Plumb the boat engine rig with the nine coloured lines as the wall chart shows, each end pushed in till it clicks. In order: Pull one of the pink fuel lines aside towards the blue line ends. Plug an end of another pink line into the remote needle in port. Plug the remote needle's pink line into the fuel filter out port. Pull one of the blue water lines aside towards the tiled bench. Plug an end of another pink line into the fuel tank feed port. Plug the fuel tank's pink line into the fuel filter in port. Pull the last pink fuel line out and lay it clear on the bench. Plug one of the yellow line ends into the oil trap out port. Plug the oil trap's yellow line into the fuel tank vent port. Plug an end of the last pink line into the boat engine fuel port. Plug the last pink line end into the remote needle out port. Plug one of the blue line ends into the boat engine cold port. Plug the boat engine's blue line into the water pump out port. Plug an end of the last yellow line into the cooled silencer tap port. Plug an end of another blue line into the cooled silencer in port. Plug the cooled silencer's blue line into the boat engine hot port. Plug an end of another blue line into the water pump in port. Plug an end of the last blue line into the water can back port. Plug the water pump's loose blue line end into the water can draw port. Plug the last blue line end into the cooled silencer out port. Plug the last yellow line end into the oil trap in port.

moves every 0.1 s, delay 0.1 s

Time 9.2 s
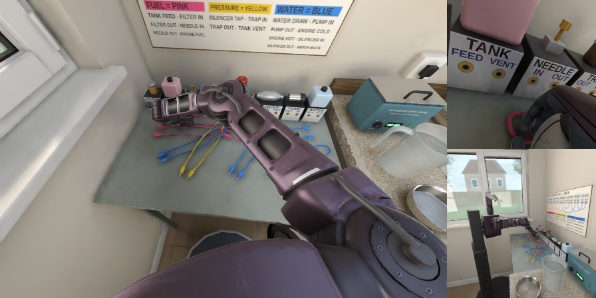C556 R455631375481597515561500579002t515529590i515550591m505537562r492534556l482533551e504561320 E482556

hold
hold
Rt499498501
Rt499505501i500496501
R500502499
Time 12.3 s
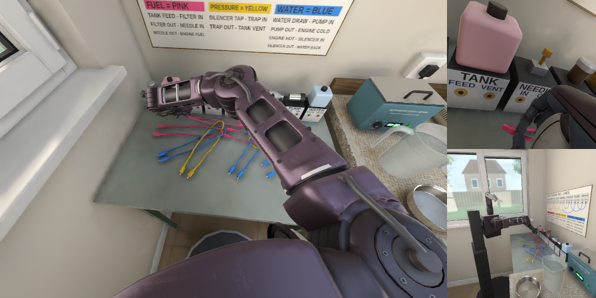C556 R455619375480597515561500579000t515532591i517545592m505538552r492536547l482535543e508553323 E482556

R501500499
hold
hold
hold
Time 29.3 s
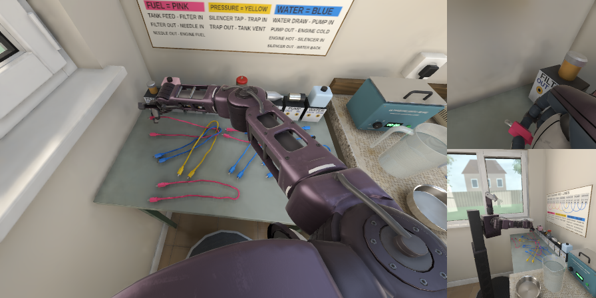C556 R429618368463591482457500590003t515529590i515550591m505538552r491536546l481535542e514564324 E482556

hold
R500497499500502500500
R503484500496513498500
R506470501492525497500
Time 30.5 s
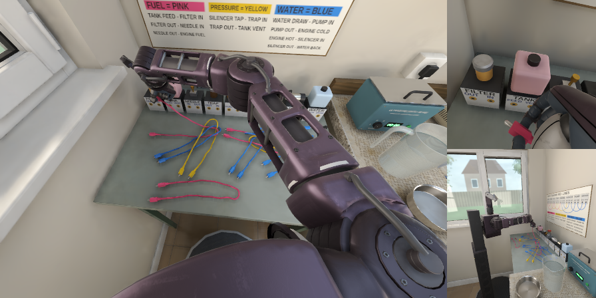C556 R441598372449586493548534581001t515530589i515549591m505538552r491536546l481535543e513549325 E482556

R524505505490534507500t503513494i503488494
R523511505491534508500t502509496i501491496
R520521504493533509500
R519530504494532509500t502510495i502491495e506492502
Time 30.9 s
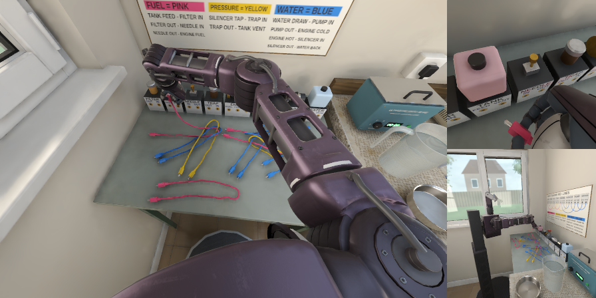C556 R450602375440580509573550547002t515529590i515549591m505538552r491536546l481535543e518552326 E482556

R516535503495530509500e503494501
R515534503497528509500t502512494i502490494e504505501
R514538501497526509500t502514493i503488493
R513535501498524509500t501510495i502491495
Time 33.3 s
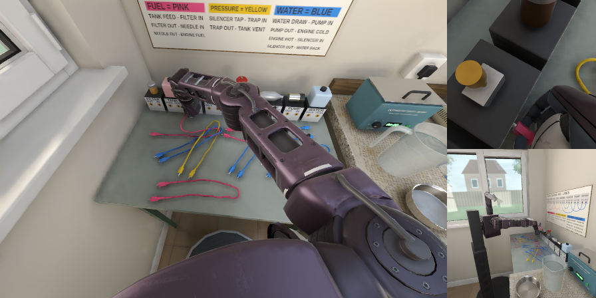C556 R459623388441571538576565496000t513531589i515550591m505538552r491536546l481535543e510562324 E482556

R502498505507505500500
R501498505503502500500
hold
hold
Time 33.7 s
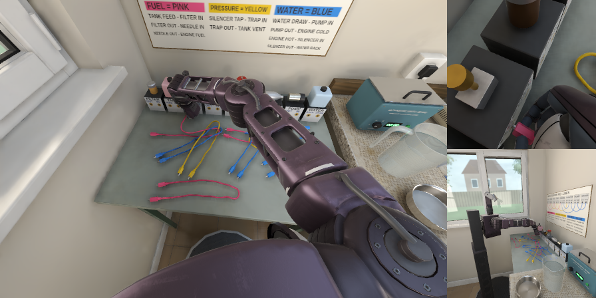C556 R459623388443567548575566496000t512531588i515550591m505538552r491536546l481535543e513560325 E482556

R500498502t504515492i503484490
R499499500t501505498i501494498
R499499499t500499500i500500501
R499499499499499500500i500499500
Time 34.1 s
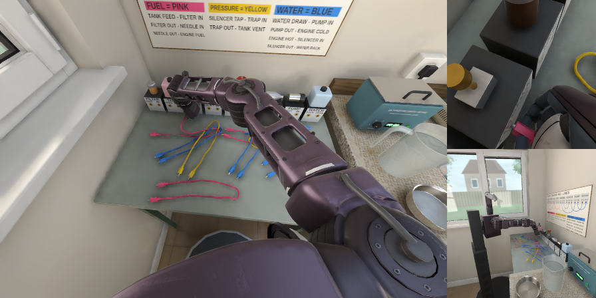C556 R459623387443567548575566497002t512530589i515552592m505538552r491536546l481535543e513560324 E482556

R499499495i500499499
R499500490498498500500
R499500487498498500500
R500499486498498500500t500502499
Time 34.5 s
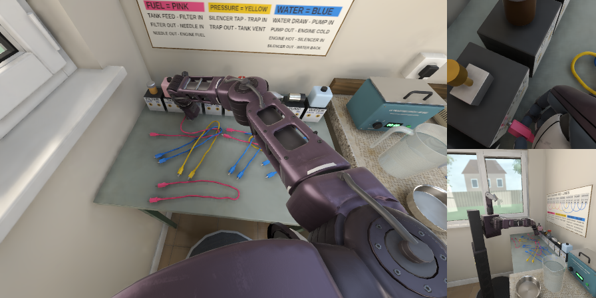C556 R459623384442568545575566497003t513529589i515552592m505538552r491536546l481535543e515559325 E482556

Ri500498499
R500499496
hold
hold
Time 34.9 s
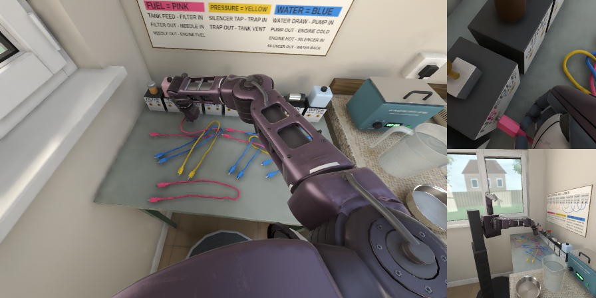C556 R459623382442569544575566497001t513531588i515550591m505538552r491536546l481535543e517559325 E482556

Rt502500502i500496501m500499510r501498509l501497508
Rt502497502
Ri500498501
Rt501504499i501498498m500500502l500500501
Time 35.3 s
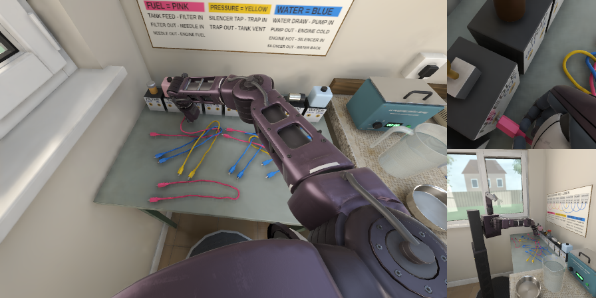C556 R459623382442569544575566497001t514529590i515548592m505536561r492534554l482532550e517559326 E482556

R499499499t501507497i501495496m500500497r500500497l501500498
Rt501505498i501497497m500500497r500500497
Rt501505499i501495498m500500497l501500498
R499499499m500500497r500500498l501500498
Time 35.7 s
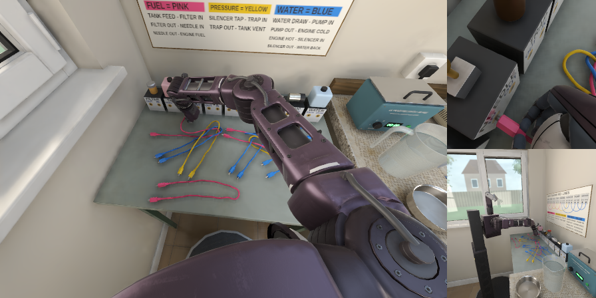C556 R459623382442569544575566497000t515531589i516547591m505537559r492534553l483532548e517559325 E482556

Rr500500498l500500498
Rt500505498m500500497r500500498l500500498
Rr499500498l500500498
Rt501506497i501494497m500500498r499500498
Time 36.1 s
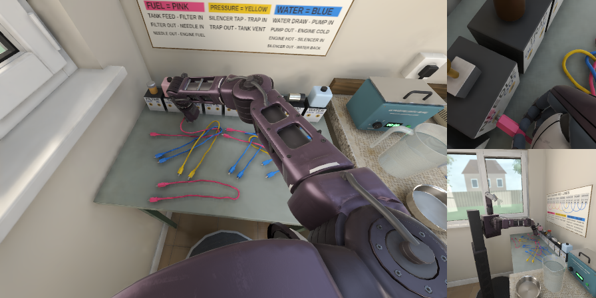C556 R459623382442569544575566497000t515532590i516548591m505537555r492534550l483532546e517559326 E482556

R501499500t501507496i501493496m500501498r500501498l500501498
R503498502t501508496i501492496
R504497504t501509495i502491495r500501499
R503497506500500500500t501510495i502490494r500501499l500501499
R503498509t502511494i502489493
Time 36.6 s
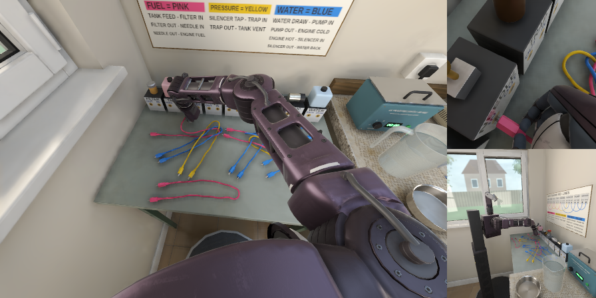C556 R459623382442569543575566497000t515532590i516547591m505538553r492535548l482533544e518559326 E482556

R502498511
R501499509r499501499l500501500
hold
hold
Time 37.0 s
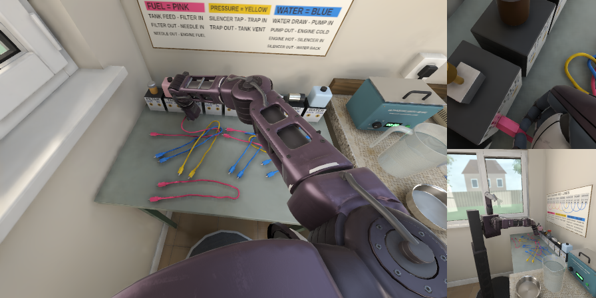C556 R459623384442569543575566496000t514533589i515548591m505538553r491536547l482535543e516559326 E482556

hold
R501499503t502509495i502490495r500500501
R500499499t501503498i501496498m500499504r500498502l501499503
R499499499t501496501i500502500m500500506r501497505l501498506
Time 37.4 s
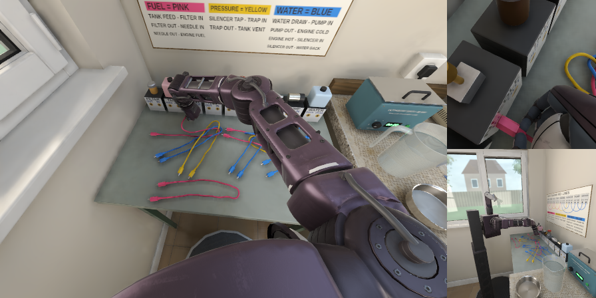C556 R459623384442569544575566496000t514533589i515548591m505538553r491536548l482535543e517559326 E482556

R500498498t500494501i499505500m500499508r500499504l500499504
R503492495500499500500t500494501i499505501r500500503
R505486489500498499500r500500502l500500501
R501482484500491495500t500499500l500500501
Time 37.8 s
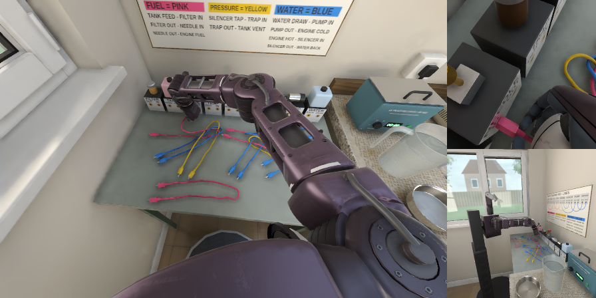C556 R460622382442569544575566497004t515528590i515552591m505536561r492534552l482533548e518558326 E482556

R494483482500483491500r500500502l500500501
R485488482501475488500i500499500l500500501
R479492483503471486500r500500502
R477494483504470485500
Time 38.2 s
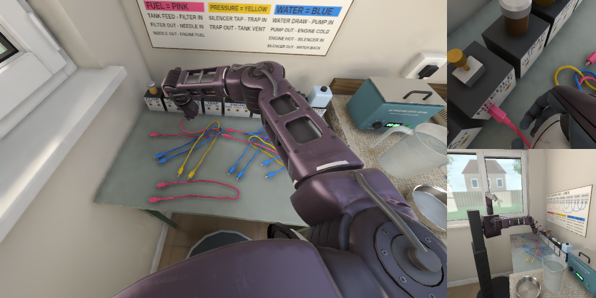C556 R457616375441576529581556518005t515527590i515553592m505536562r492534554l482533549e518551326 E482556

R477494483506470485500
R477496482508470486500l501499501
R477500482509469487500
R476504483510469489500
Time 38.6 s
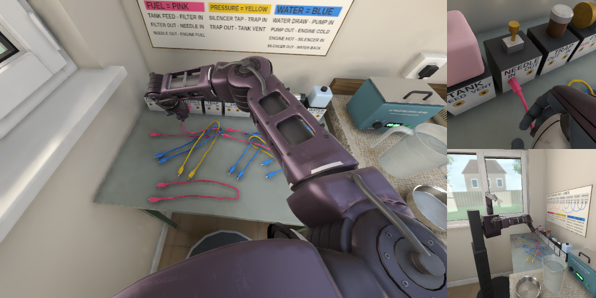C556 R448614368449585513575536555005t515527590i515552592m505536562r492534556l482533550e512549325 E482556

R477507483511470490500
R477509482512470491500
R477510482513470492500
R477511481514470494500
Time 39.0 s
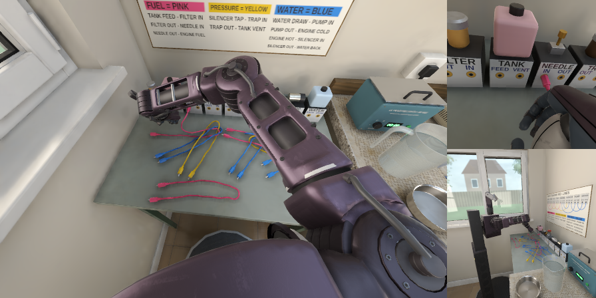C556 R441617362456590507552519583005t515527590i515552592m505536562r492534556l482532550e508549323 E482556

R479510482514472495500
R487506488509481497500e503514501
R495502495e506513502
Re503504501
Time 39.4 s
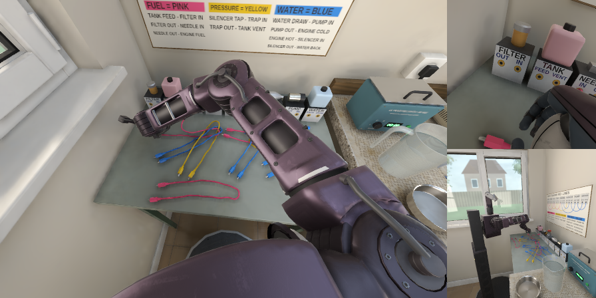C556 R433621356461592508518500598005t515527590i515552592m505536562r492534556l482532550e507552323 E482556

R500499499500500501500
hold
hold
R493508501500501500500e494515497
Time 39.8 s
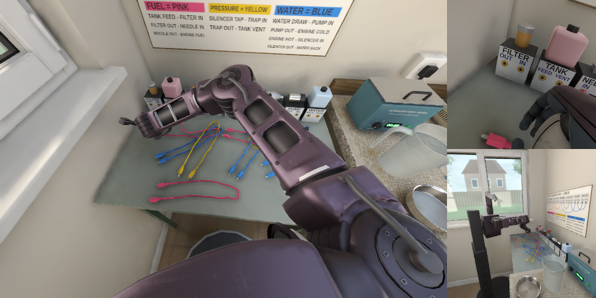C556 R433621356460591507518500598005t515527590i515552592m505536562r492534556l482532550e507552323 E482556

R486517502500502500500e487527492
R485521502500502500500e487531490
R490519501e491527491
R496517500501501500500e496522493
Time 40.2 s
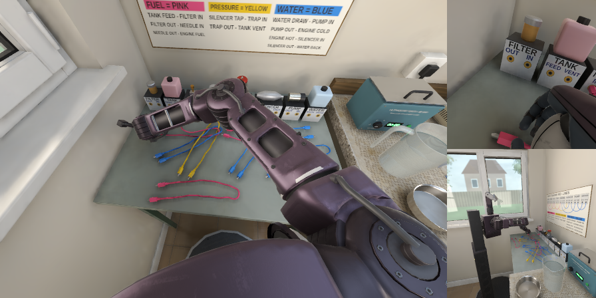C556 R428627357460591508520500598005t515527590i515552592m505536562r492534556l482532550e503563319 E482556

R499513499e498516495
R499507499e499509497
hold
R500502499
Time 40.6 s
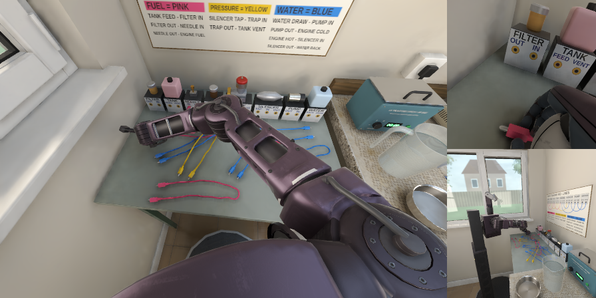C556 R428632357460591509521499598005t515527590i515552592m505536562r492534556l482532550e502567318 E482556

Rt500500501
Rm500501501
Rt501507497i502492496m500500499r500500499l500501499
R499503499t502516492i503485491m500500498r500500497l500500498
Rt502521487i504480486m500500497e501506499
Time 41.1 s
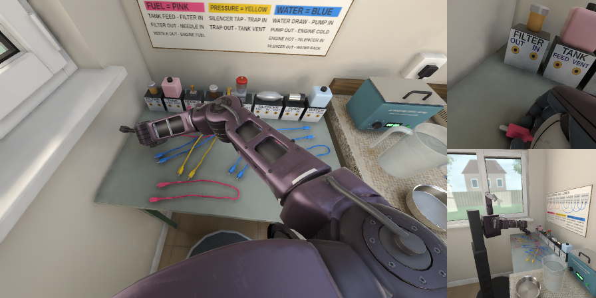C556 R428632357460591509520499598004t515527590i515551591m505537562r492534555l482533550e502567318 E482556

Ri503482488m500500497r500500497l501500498
Rt503520488i503483489l501500498
Rt503520489m500500497r500500498
Rt503519489r500500498l500500498
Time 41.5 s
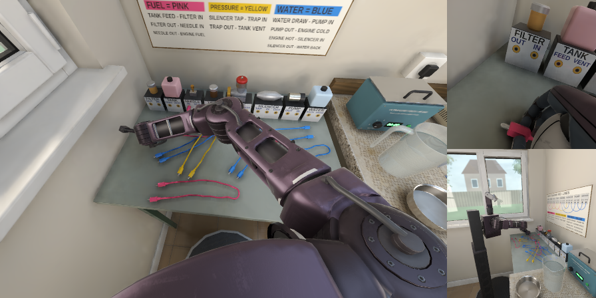C556 R427631357460591509520500598001t515530588i516549590m506536558r492534552l483533547e502568318 E482556

Ri504482489m500500497r500500498
hold
Rm500500498r500501498l500501498
hold
hold
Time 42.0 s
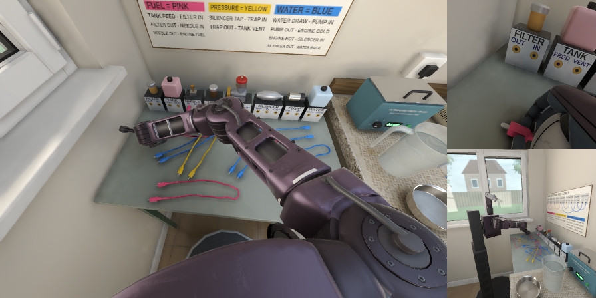C556 R427631357460591509520500598001t515530589i515549590m506537554r492534549l482534544e502568318 E482556

R500499501m500501499r499501499l500501499
R500495501
R500488500
R500481499t502516491i503486492r500501499l500501499
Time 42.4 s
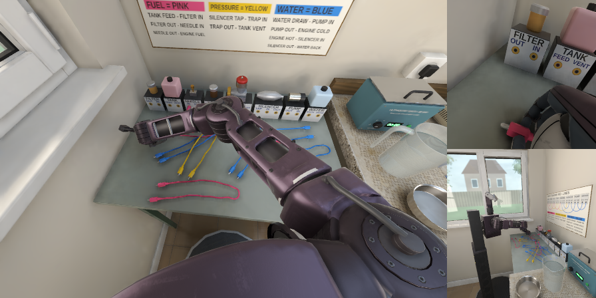C556 R428630357460591509521500598001t515530589i515549590m506537553r491535548l482535543e503567318 E482556

R500475498t501511494i502490495m500501499
R500470499t501508496i501493497r500501499
R500474499
R500485499
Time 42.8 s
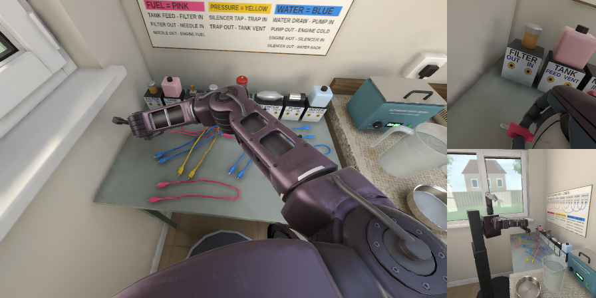C556 R428619357460591509521499598003t515529590i515550591m505538552r491536547l482535542e505560321 E482556

hold
hold
hold
R513497488
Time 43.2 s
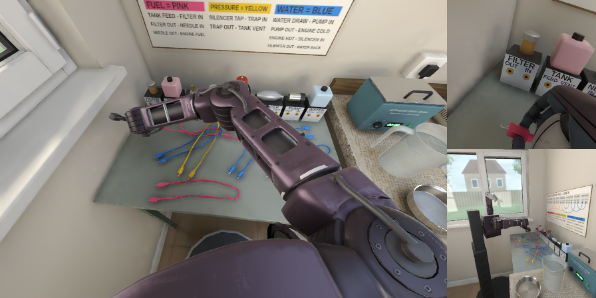C556 R428618357460591509521499598003t515529590i515550591m505538552r491536547l482535542e505559321 E482556

R527495476
R535493471t502511494i502491496m500499501e531483513
R535493470t502513493i502489495e525474510
R535493470t502515491i502487493e521467508
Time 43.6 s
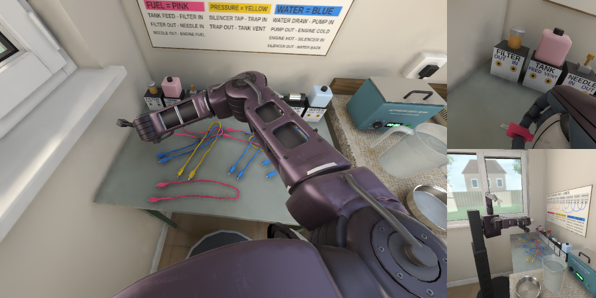C556 R439616347460591509521499598002t515529590i516549591m506538553r491536547l482535542e515554325 E482556

R535494470t502517489i503486491
R536494470t503519488i503484490e516471503
R536494470t503520486i502482488e513469501
R535493471t503520487i504483489e509466499
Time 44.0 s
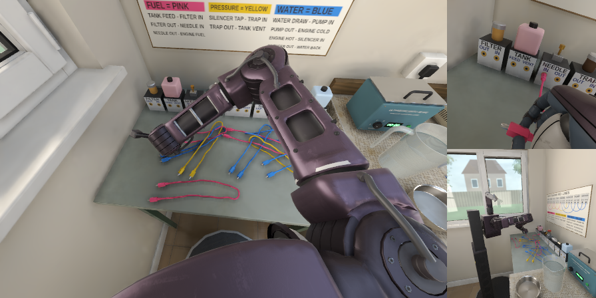C556 R453614336460591509520499598001t515530589i515549590m506537553r491536547l482535542e522542327 E482556

R533494472e505470497
R522496481e501479497
hold
Rt502518489i503484490
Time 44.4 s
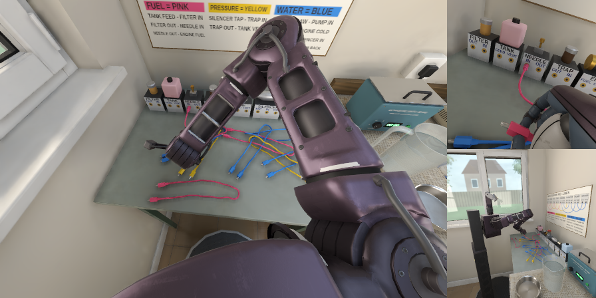C556 R463612329460591509521499598001t515530589i515549590m506537553r491536547l482535542e523534326 E482556

Rt501514492i502488493m500501499
Rt501509495i501492496r500501499
R500499499t501508496i499493497 B504501500
B515505500
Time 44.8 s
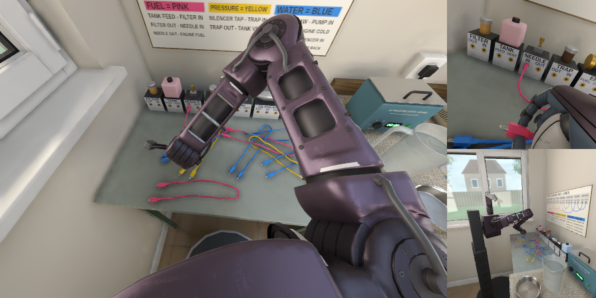C556 R462612329460591509521499598002t515529590i515550591m505538552r492537546l482536542e523534327 E482556

Rt502509495 B529511501
B542516501
B549518501
B550518501
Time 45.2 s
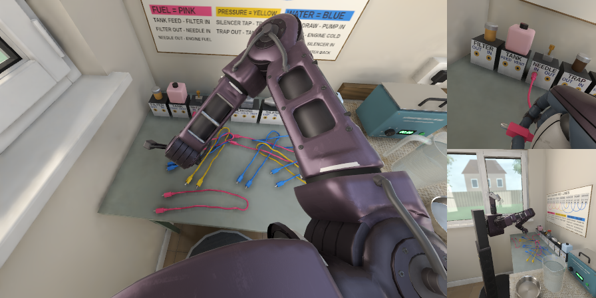C556 R462612329460591509521499598003t516529589i515550591m505538552r492537546l482536542e524534325 E482556

Rt501511495i502491496m500499501r500500501 B543515501
B531511501
B515506500
hold
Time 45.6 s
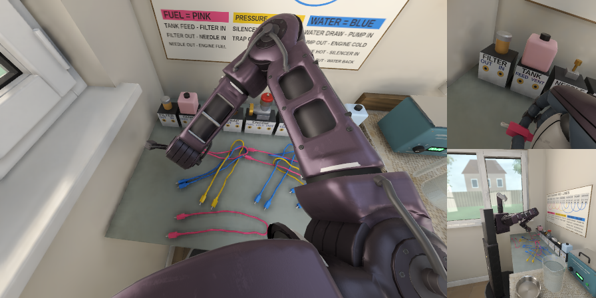C556 R463613328461592508521500598002t516529590i516550591m506538553r492537547l482536542e525534324 E482556

hold
hold
hold
hold
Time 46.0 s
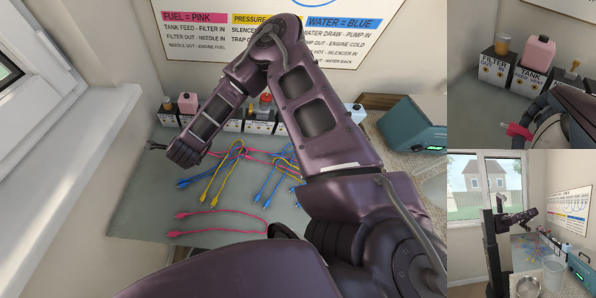C556 R463612329460591509521499598002t516529590i516550591m506537553r492537547l482536542e523534326 E482556

hold
hold
R493490506494511501500
R485481514487522503500e492484495
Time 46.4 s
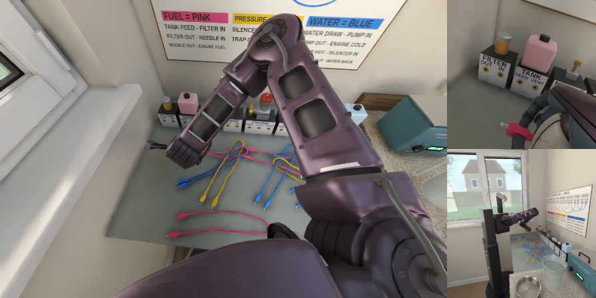C556 R462611330460591508525502597002t516529590i516550591m506537553r492537547l482536542e523534326 E482556

R480474518483529505500t501511494i501489494e487478492
R480474518484529506500t502514493i502487493e489482493
R481474517485529508500t502516491i503485492e489485493
R482478517485529509500t503518489i504484490e491491495
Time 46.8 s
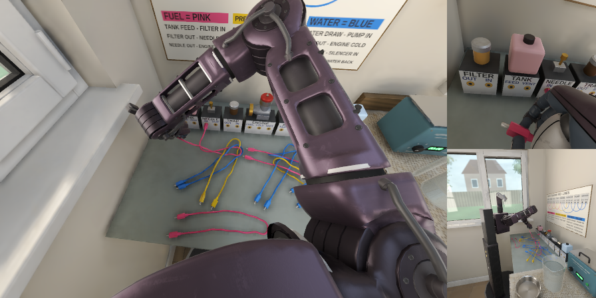C556 R454601337455589505559525577001t515530589i515550591m506537553r492537547l482536542e519526323 E482556

R482486517486529511500t503519488i504482488e491501498
R483497517488529512500t503521486i504480486
R483511517490527513500
R483522516492526514500
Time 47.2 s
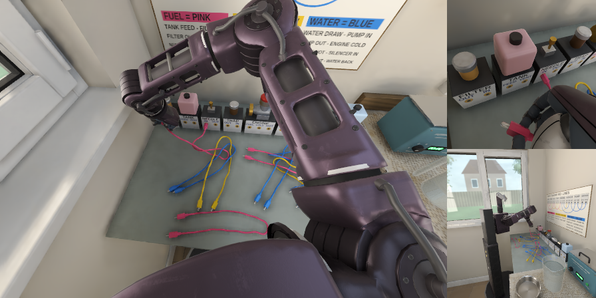C556 R447599344444582509577548542001t515530589i516549591m506537553r492537547l482536542e515530323 E482556

R485529514493525514500
R485531513495524513500
R485531512496523513500t504519488i503482488
R485531512498522514500t504520487i503481487
